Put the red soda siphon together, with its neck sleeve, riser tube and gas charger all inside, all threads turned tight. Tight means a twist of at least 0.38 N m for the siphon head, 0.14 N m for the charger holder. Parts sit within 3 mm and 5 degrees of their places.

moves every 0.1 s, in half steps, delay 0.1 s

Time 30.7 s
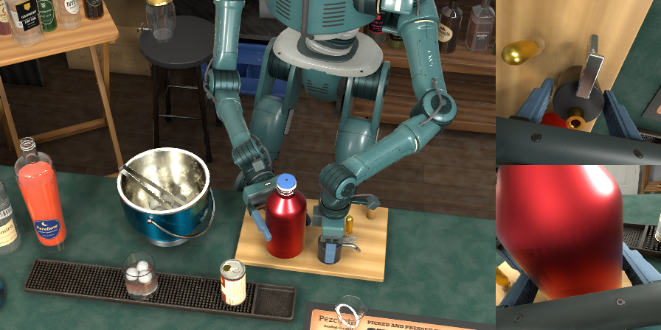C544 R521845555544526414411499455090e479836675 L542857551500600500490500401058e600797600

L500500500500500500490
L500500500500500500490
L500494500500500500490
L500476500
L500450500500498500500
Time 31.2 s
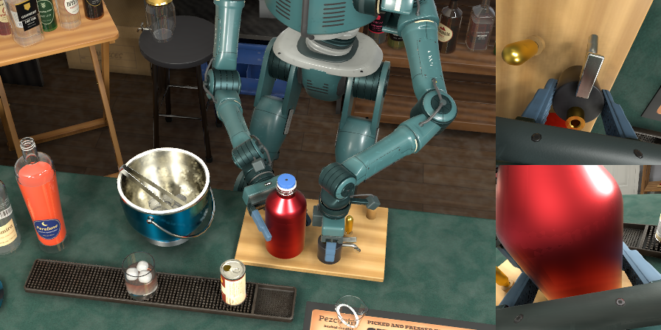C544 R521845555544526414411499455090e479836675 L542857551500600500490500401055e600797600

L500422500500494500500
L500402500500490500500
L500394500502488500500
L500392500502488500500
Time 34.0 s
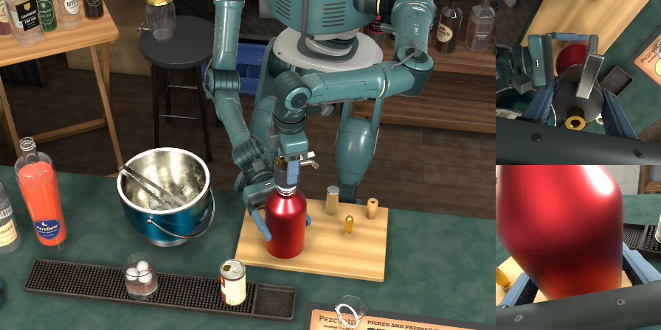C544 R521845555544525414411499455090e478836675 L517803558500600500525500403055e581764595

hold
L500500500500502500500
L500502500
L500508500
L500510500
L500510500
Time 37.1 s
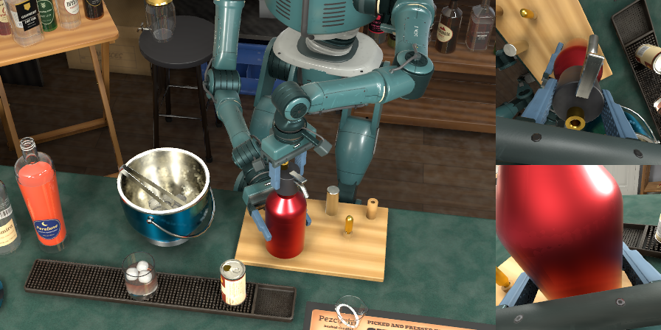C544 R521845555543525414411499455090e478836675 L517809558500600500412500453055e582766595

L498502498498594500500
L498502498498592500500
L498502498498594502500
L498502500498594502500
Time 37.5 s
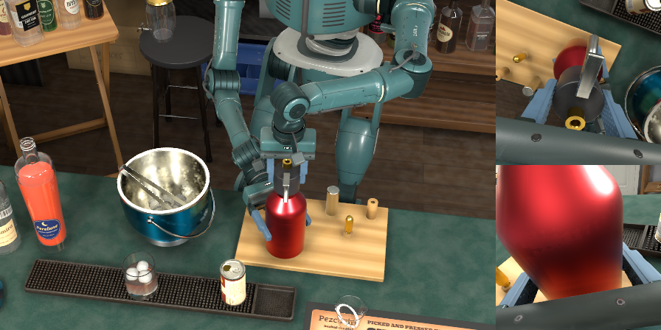C544 R521845555543525414411499455090e478836675 L517809558501600501401500513055e581765595

L498502500496592502500
L498500500498590502500
L500500500498570502500
L498502500498546502500
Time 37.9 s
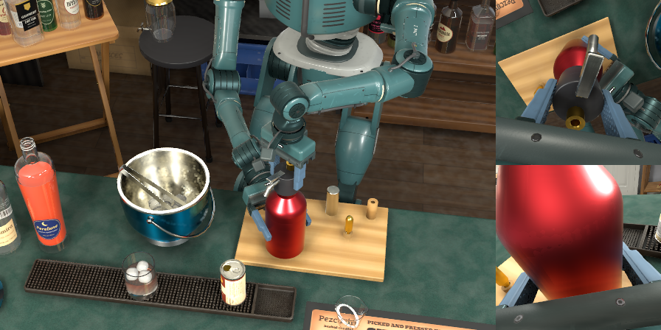C544 R521845555543525414411499455090e478836675 L517809558500600500433500574055e581765595

L500502500500534502500
L500502500500530500500
L498502500500530500500
L500502500500530500500
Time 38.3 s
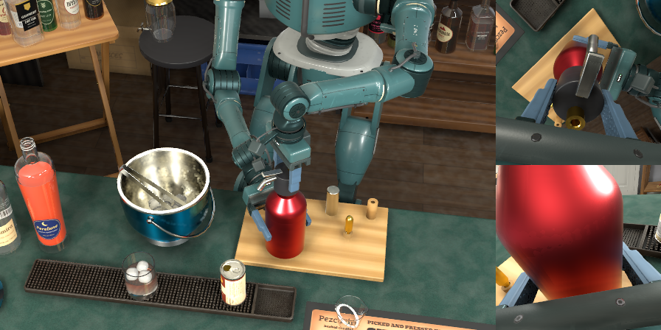C544 R521845555543525414411499455090e478836675 L517809558500600500458500591055e582765595

L500502500500540502500
L500502500500564502500
L498502500498582500500
L498504500498592500500
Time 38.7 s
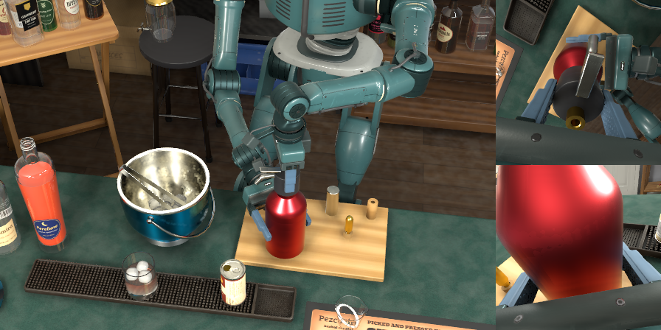C544 R521845555543525414411499455090e478836675 L517809558500600500491500600055e582765595

L500502500498592502500
L500502500498572502500
L500502500498546502500
L498502500500534502500
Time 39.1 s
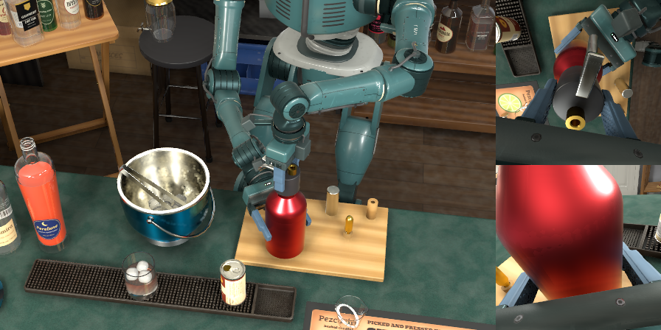C544 R521845555543525414411499455090e478836675 L517809559500600500552499585055e582765595

L498502500500530502500
L498502500498530502500
L500502500498530502500
L500502500498536502500
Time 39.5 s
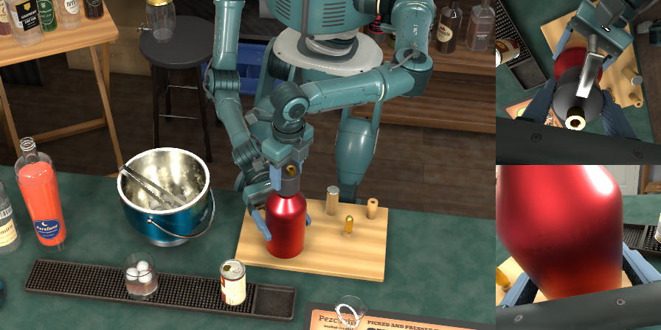C544 R521845555543525414411499455090e478836675 L517809559501600501572499570055e582765595

L500502500498560502500
L500502500498582502500
L500502498500592502500
L500502498500594502500
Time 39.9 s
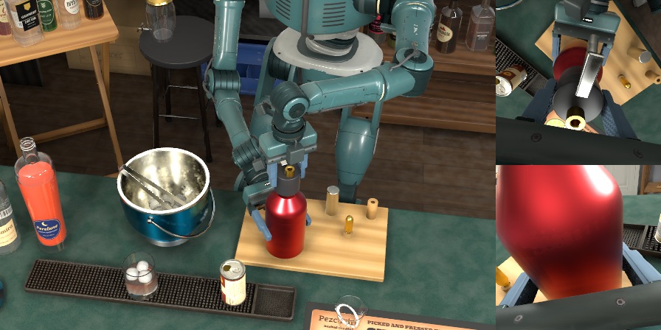C544 R521845555543525413411499455090e478836675 L517809559501600500595499532055e582764595

L500502500498594502500
L500500500498592502500
L500502500500594502500
L500502498500596502500
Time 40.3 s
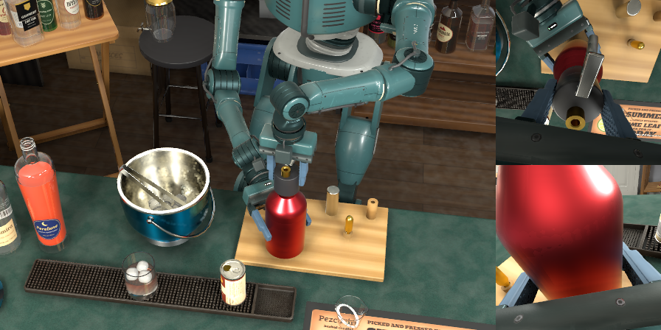C544 R521845555543525414411499455090e478836675 L517809559501600500589499455055e582764595

L498502500500580502500
L498502500500542502500
hold
hold
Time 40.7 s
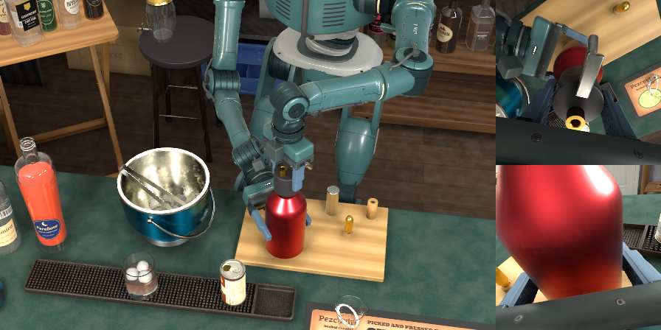C544 R521845555543525414411499455090e478836675 L517809559501600500560499420055e582764595

L500500500500500500513
hold
hold
hold
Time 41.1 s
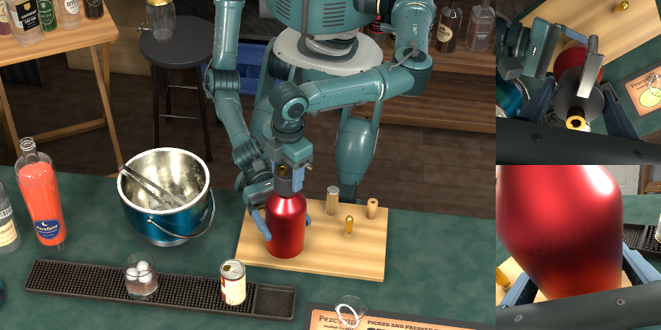C544 R521845555544525414411499455090e478836675 L517809559502600500560499420064e582764595

L500498500
L498480500500484502500
L498456498500462502500
L500442498500430502500
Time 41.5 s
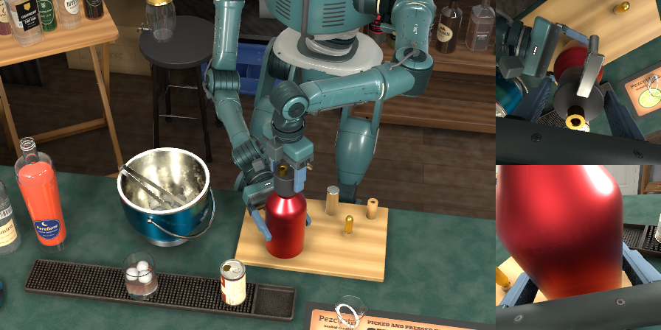C544 R521845555544525414411499455090e478836675 L517807559501600500563499423068e582763595

L500444500500404500500
L500462500502390500500
L498486500502384500500
L500498500500384500500
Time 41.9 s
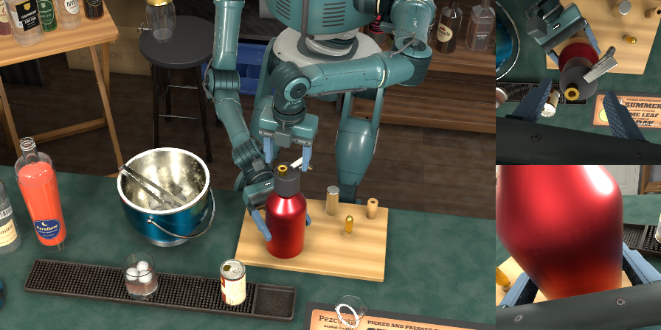C544 R521845555544525414411499455090e478836675 L517796559500600500598500478068e580758596

L500500500500384500500
L500500500500384500500
L500500500502384500500
L500500500502384500500
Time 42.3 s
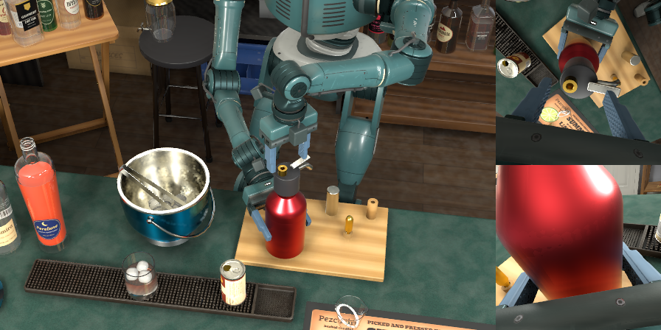C544 R521845555544525414411499455090e478836675 L517796558500600500579500562068e580758596

L500500500500384500500
L500502500500384500500
L500502500500386500500
L500500500500386500500
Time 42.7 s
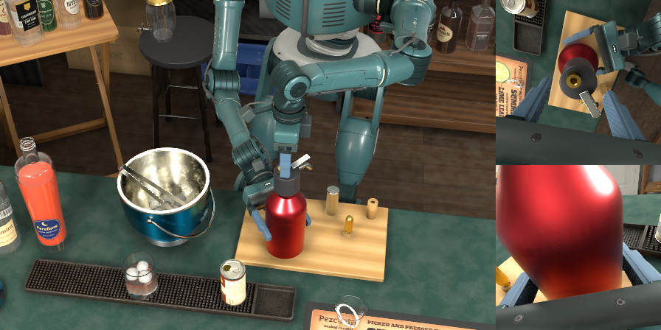C544 R521845555544525414411499455090e478836675 L517796558500600500502500600068e580758596

L500500500500386500500
L502500500502386500500
L502500500502386500500
L500500500500384500500
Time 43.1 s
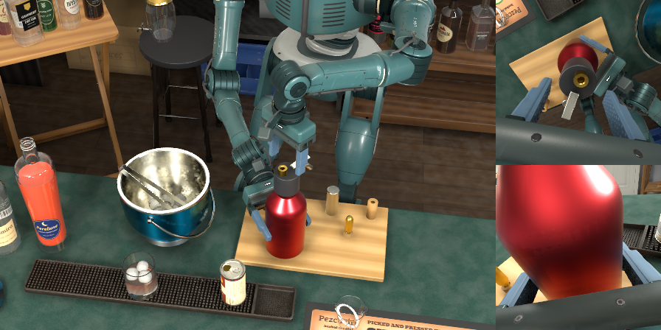C544 R521845555544525414411499455090e478836675 L517796558500600500425500566068e580757596

L500500500500384500500
L500500500500384500500
L500500500502384500500
L500500500502384500500
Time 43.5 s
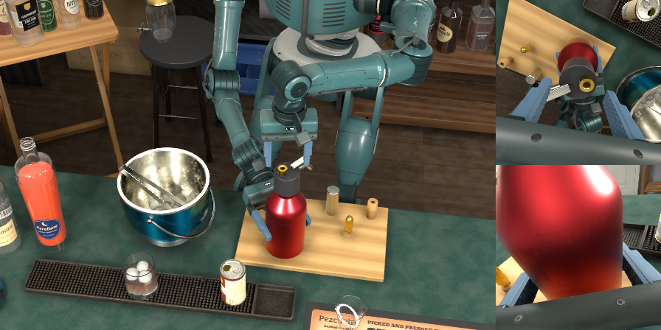C544 R521845555544525414411499455090e478836675 L517796558500600500404500474068e580757596

L500500500500384500500
L500500500500386500500
L500502500502386500500
L500522500502396500500
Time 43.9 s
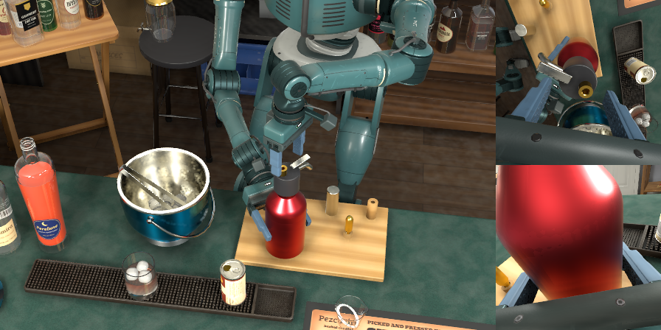C544 R521845555544525414411499455090e478836675 L517796558500600500450500414068e581757596

L500548500500408500500
L500558500500434500500
L500554500502458500500
L500536500502478500500
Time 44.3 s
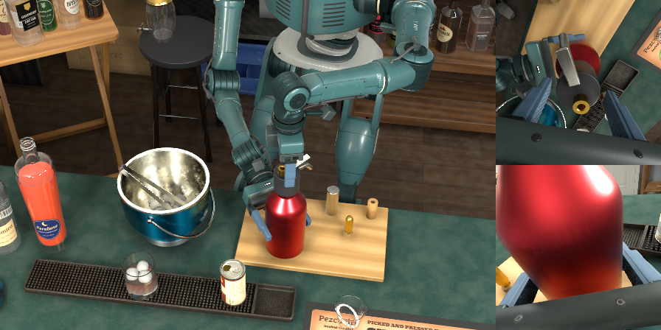C544 R521845555544525414411499455090e478836675 L517805558500600500515500401068e582761595

L500512500500494500500
hold
hold
L500500500500500500460
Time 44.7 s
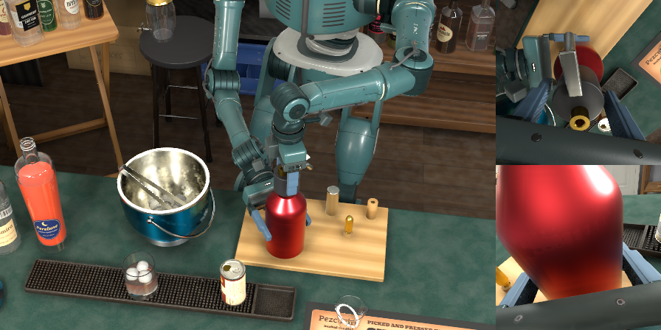C544 R521845555544525414411499455090e478836675 L517809558500600500524500403068e582764595

L500500500500500500460
L500500500500500500460
L500500500500500500460
L500500500500500500490
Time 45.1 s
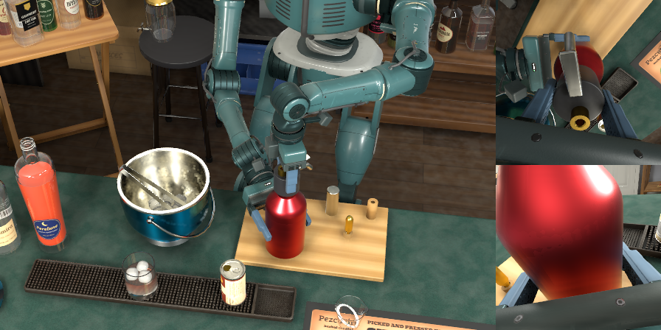C544 R521845555544525414411499455090e478836675 L517809558500600500524500403055e582764595

L500502500500500500490
L500502500500500500490
L500504500
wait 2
L500504500500502500500
L500502500500532500500
L500502500500570500500
L500504500498590500500
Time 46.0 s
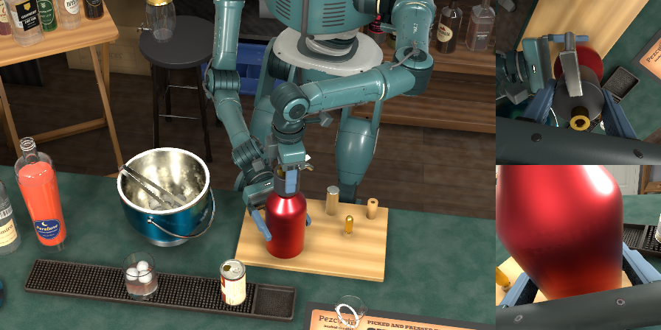C544 R521845555544525414411499455090e478836675 L517809558500600500515500401055e582764595

L500502500498594500500
L500502500498594500500
L500502500498594500500
L500502498498594502500
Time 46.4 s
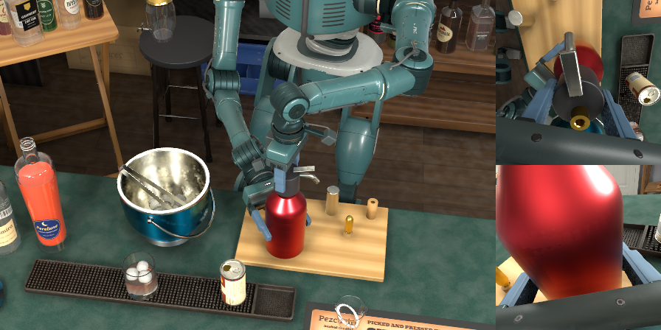C544 R521845555544525414411499455090e478836675 L517809559501600500448501414055e582764595

L500502498498594502500
L500504500498594502500
L498504500498592502500
L498502498498592502500
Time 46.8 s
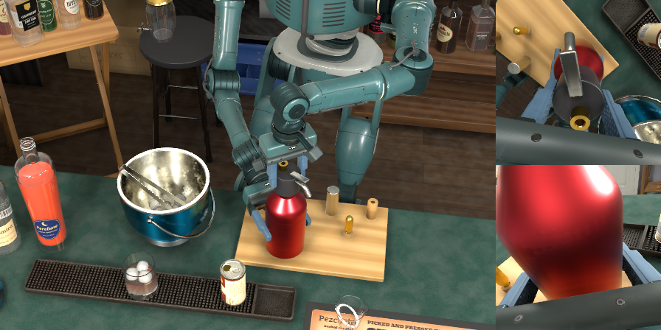C544 R521845555543525414411499455090e478836675 L517809559501600500405501470055e582764595

L498502498498594502500
L500502498498594504500
L500502498500578504500
L498502500500552502500
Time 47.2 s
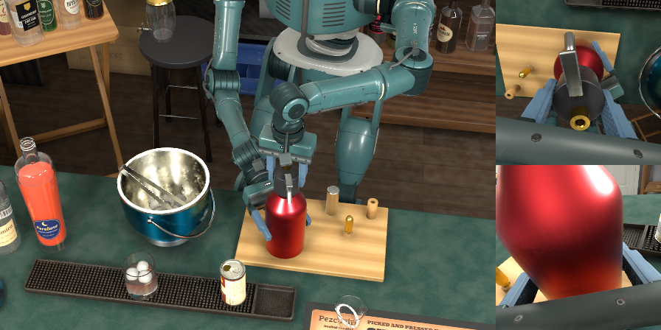C544 R521845555543526414411499455090e478836675 L517809558501600500411501546055e582764595

L498502500500536502500
L498502500500530502500
L498502500500530504500
L498502500500530502500
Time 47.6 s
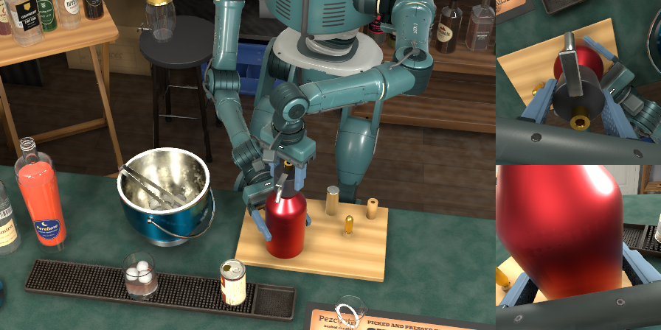C544 R521845555544525414411499455090e478836675 L517809558501600500426501567055e582764595

L498502500500532502500
L498502500500554502500
L498502500500580502500
L498502500500592502500
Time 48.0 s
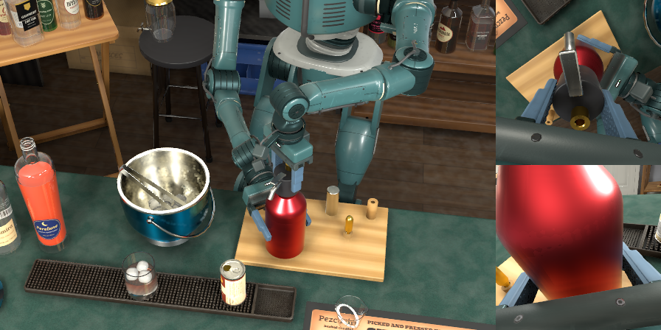C544 R521845555544525414411499455090e478836675 L517809559501600499449501586055e582764595

L498502500500594502500
L498502500500594502500
L498502500502594502500
L498504500502592502500
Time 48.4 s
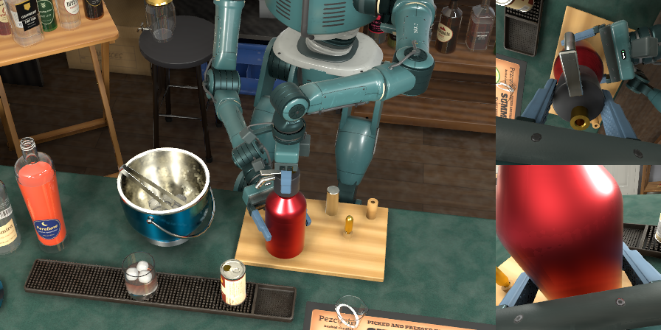C544 R521845555544525414411499455090e478836675 L517810558501600499518500598055e582764595

L498502500500592502500
L500502500500594502500
L500502500500594502500
L498502500500594500500
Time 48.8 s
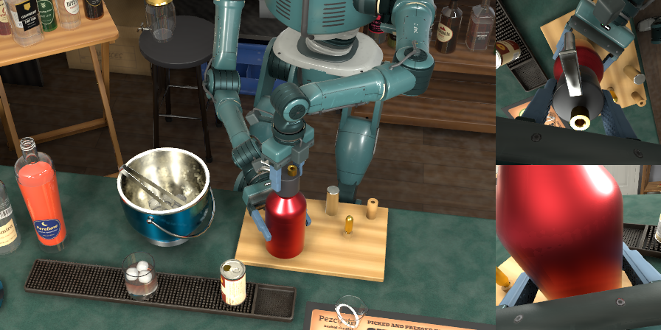C544 R521845555544525414411499455090e478836675 L517810558500600500577500563055e582764595

L498502500500594500500
L500502500500594502500
L500502500500594502500
L500504500500594500500
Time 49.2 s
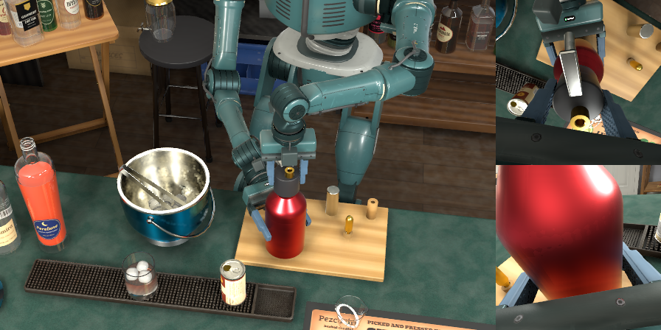C544 R521845555543525414411499455090e478836675 L517810558500600500600500497055e582764595

L500502500500594500500
L500502500500592502500
L500502500500578500500
L500502500500544500500
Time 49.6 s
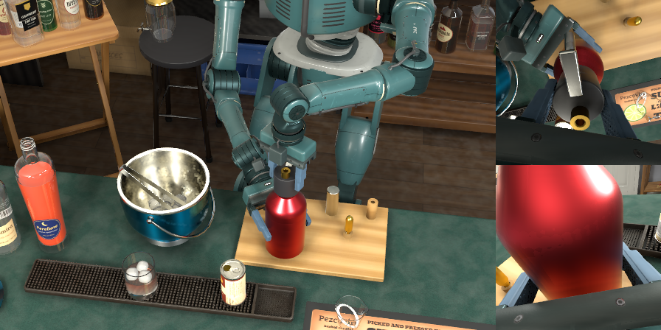C544 R521845555543525414411499455090e478836675 L517810558500600500574500432055e582764595

hold
hold
L500500500500500500513
hold
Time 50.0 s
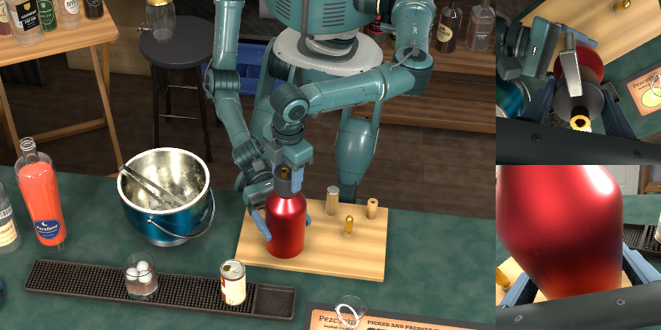C544 R521845555543525414411499455090e478836675 L517810558501600500559500419055e582764595

hold
hold
L500498500500498500500
L500480500500482500500
